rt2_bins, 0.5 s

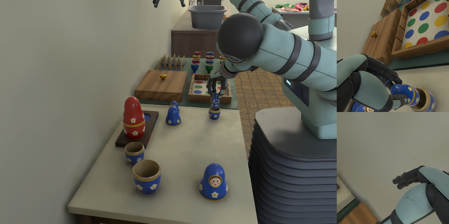R 533 -225 404, 0 0 -100, 100 0 0, 81, tips 13 -10 103, 18 89 104, 3 90 105. L 361 -97 101, 3 0 -100, -57 82 -2, 15, tips 13 -25 104, 20 -53 105, 5 -54 105. Base. Camera 531 755 508, 1 -87 -49, -100 -1 -1

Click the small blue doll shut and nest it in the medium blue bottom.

0 128 128 128 128 128 128 0 128 128 128 128 128 128 128 128 128 127 127 106 127 124 128 253 128 128 128 128 128 128 128 128 128 128 128 128
